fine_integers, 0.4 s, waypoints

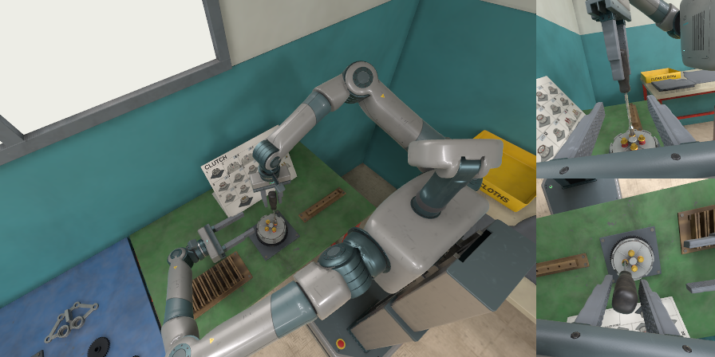R 427 224 268, 0 0 -100, 35 94 0, 44. L 431 348 231, -5 -100 -3, -100 5 0, 70. Base. Camera -1 473 1065, 53 -30 -80, -57 -82 -8
42728,22394,26790,5649,30890,52,4364,43075,34832,23054,11982,-12569,11618,7021,0,0,0

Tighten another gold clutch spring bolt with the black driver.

42682,22410,26832,-12056,29029,32,4364,43015,34845,23089,11973,-12574,11624,7020,9,1,0
